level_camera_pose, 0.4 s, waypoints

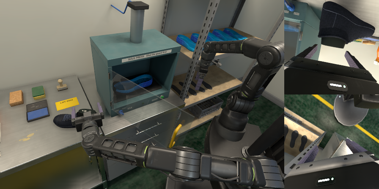R 431 633 877, 0 100 0, -26 0 -96, 110. L -234 612 569, -35 21 91, -93 0 -36, 110. Camera 740, 5 66 75, 100 -8 0
R608658469500600500474500404110 L441653392465521591407500464110

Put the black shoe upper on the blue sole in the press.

L441658394465521591407500464110
